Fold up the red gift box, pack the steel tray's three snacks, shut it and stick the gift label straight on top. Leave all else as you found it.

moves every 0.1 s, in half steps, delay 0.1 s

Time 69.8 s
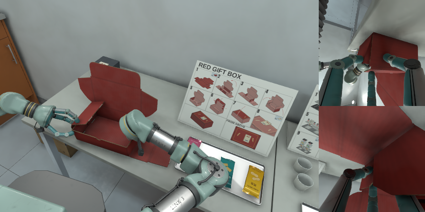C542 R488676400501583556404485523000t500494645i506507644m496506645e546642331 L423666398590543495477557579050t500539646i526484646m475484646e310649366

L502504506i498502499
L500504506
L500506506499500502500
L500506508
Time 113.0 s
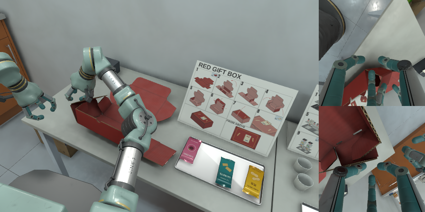C542 R425646420451585518414449505030t500477646i520512646m480512647e492625363 L397650402518596523433495574036t500525646i523487646m477487646e319608376

R629500417499516517500 L504496499t500495500i496502500m504503500
R632502413499516517500 L529488512496498501500t500495500i496502500m504503500
R636500412500516519500 L564478531491494505500t500495500i496503500m504503500
R636500412500516519500 L594472542488492508500t500495500i496503500m504502500
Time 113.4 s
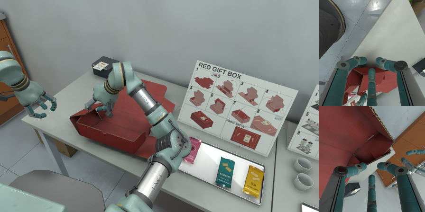C542 R448645405444580524421441513030t500477646i520512646m480512647e520636353 L400649403518596521432496573024t500518646i518489646m482490646e321608377

R639502414500514519500e609560398 L605472543488490508500t500495500i496503500m504502500
R636504412500514519500 L609482534488490508500t500495500i496502500m504502500
R634506411500514521500 L609496521490490507500t500495500i496502500m504502500
R630522418498514521500 L609516508490492507500t500495500i496502500m504502500
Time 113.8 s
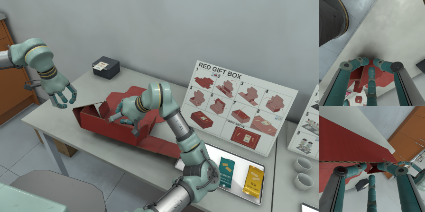C542 R473646390438572531430431520030t500477646i520512646m480512647e541647334 L419645411511598514428499569013t500512647i513492647m487492647e342601386

R628544427498514521500 L603534502490492507500t500495500i496503500m504503500
R626566439498514520500 L578562501488492508500t500495500i496503500m504503500
R619580445498512520500 L547586502488490508500t500496500i496503500m504503500
R596592458498510515500e518554380 L520598502490490507500i495503500m505503500
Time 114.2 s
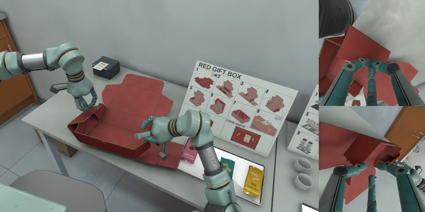C542 R497654378432563536443423527030t500477646i520512646m480512647e555658308 L436653412505600506424500565002t500506647i509495647m491495647e363602391

R568598471499506511500 L506594500492492507500i495503499m505503499
R537588484 L502580499494494506500t500495498i495502498m504502498
R518572497 L498582501492496507500t500493497i495501498m504501498
R496492507 L497502505500500500500t500485492i485507491m515507491
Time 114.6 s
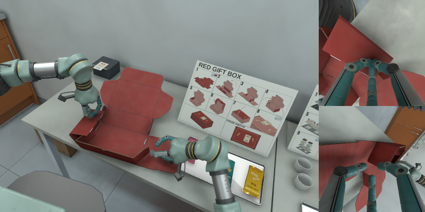C542 R509671372429558539449419529030t500477646i520512646m480512647e558667288 L439662412503600503421500562000t500507647i507497646m493497646e369609393

L498498507t500476484i472516478m527516478
Lt500469476i465521465m535522465
hold
hold
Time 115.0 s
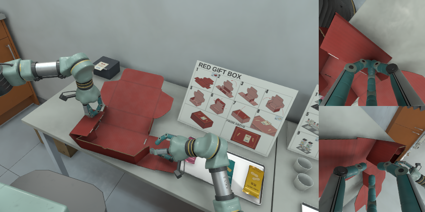C542 R509669374429559538449419529030t500477646i520512646m480512647e558666289 L439662413503600503421501562000t500504646i505496645m495496645e369609393

L498498494500500500500m534521466
hold
R498498499
R499488502498498494500
R505462517495496478500e506460553
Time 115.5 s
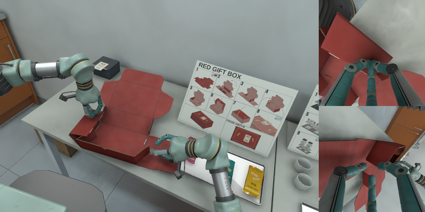C542 R509668373429559538449419529030t500477646i520512646m480512647e558666289 L439662413503600503421500562000t500504646i505496645m495496645e369609393

R512434534492494461500e510418587
R506426553490492447500e502390616
R487440575486490440500e483378637
R470460595485488438500e458378651
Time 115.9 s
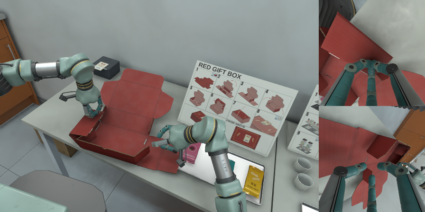C542 R511660379441574533433433530030t500477646i520512646m480512647e559654302 L439662413502600503421500562000t500504646i505496645m495496645e369609393

R459474605483488438500e435380651
R457486599484488442500e421394637
R463492576487490452500
R473502554491494465500
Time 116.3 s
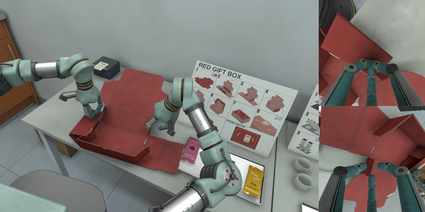C542 R506656396472594520410466529030t500477646i520512646m480512647e549633328 L439662413503600503421500562000t500504646i505496645m495496645e369609393

R481530533494496481500
R487556519t500504500i496498500m504497500
R490562509
R493546504t500504500i496498500m505497500
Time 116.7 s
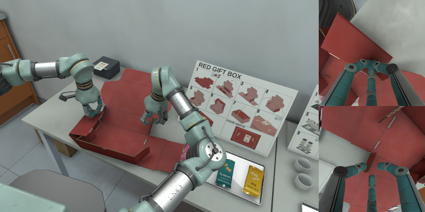C542 R502661404486598515405483527029t500478646i519511646m481511647e541628338 L439662413503600503421500562000t500504646i505496645m495496645e369609393

R497524503t500504500i496498500m505498500
Rt500504500i496498500m505498500
R499500498t500504500i496498500m505497500
R501498498t500504500i496497500m505497500
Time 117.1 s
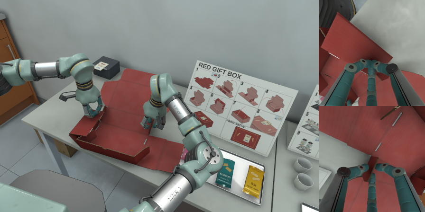C542 R501667405486598515405483527017t500484646i514509646m487508647e541632338 L439662413503600503421500562000t500504646i505496645m495496645e369609393

Rt500504500i496497500m505497499
R501498498t500504500i496497500m505497499 L497494497
Rt500504500i496498500m505497500 L496480495
Rt500499500i495498500 L494462495
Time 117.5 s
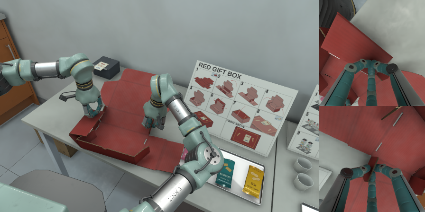C542 R502667405486598515405482527006t500488647i510506647m492505647e541632338 L439662413503600503421500562000t500504646i505496645m495496645e369609393

R499496496i495497500 L494448495
Rt500508496i491495494m510493493 L492446494
Rt500521488i478487481m524486480 L494446494
R499498498t500531480i468482467m534480465 L501450489
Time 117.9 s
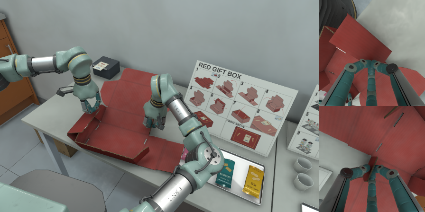C542 R502667405486598515405482527002t500487647i506503647m494504648e541632337 L438655412503600503421500562000t500504646i505496645m495496645e369604392

Rt500531478i466481465m535479462 L532462469498494501500
Ri467481467m534479464 L568476448498490501500t500472479i469519470m531519470
Rt500529479 L590486433498486501500t500478484i475515478m525515478
Rm534479464 L590498431499486502500t500484489i481511486m518511486
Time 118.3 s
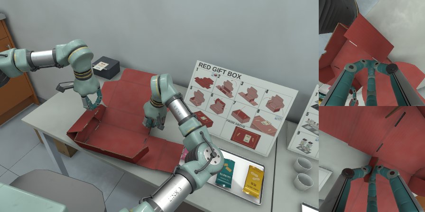C542 R502667405486598515405483527000t500491646i505503645m496504646e541632337 L443648408503600502420501559000t500504646i505496645m495496645e374599391

L573530444499486502500t500491494i489506493m511506493
L550568459498486501500t500497498i497501498m502501498
L527596479498486501500t500498498i499500499m501500499
L512610490498486501500t500498498
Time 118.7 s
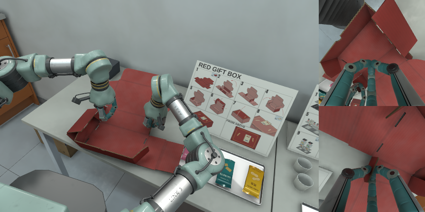C542 R502667405486598515405482527000t500491645i505503645m496504646e541632337 L458653397501600501414500552000t500506646i506495646m494495646e388602391

L503614497498486501500
L501608496498488501500
L499584498
L499560498
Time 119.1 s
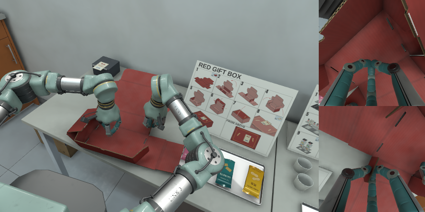C542 R502667405486598515405482527000t500491645i505503645m496504646e541632337 L460674396500600500410500544000t500506646i507495646m493495646e390617393

L499546498t500500501i499500501m500500501
L497538497
L497528497m501501501
Li498501501m502501501
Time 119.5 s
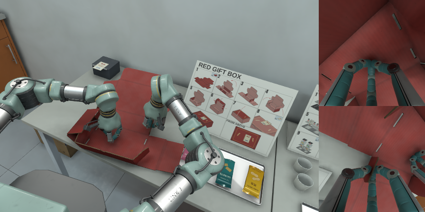C542 R502668405486598515405483527000t500491646i505503645m496504646e541633337 L460682396500600500410500543000t500506646i507495646m493495646e390622394

Lt500499500m502502500
Lt500501500i499501500m501501500
Lt500488493i485508490m515509490
Lt500477484i473516476m528516476
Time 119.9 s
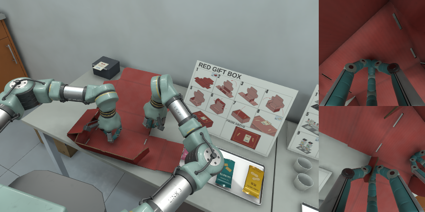C542 R502668405486598515405482527000t500491646i505503645m496504646e541633337 L460682396500600501410500543000t500507646i507496646m493496646e390622394

Lt500470478i466520465m534520465
R500492500 Li466520466
R500490500 L497524497498500501500i467520467m533520467
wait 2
R496490489508500498500
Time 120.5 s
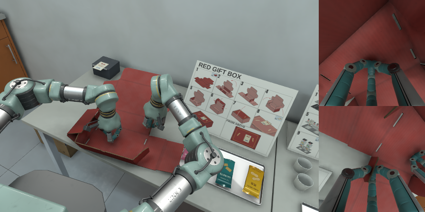C542 R502668405486598515405483527000t500491646i505503645m496504646e541633338 L460682396500600500410500543000t500505644i505496645m495496645e390623394

R493490477515500495500
R489492466519500494500
R484494463521500494500i467481466
R482500462523500493500 L498524499
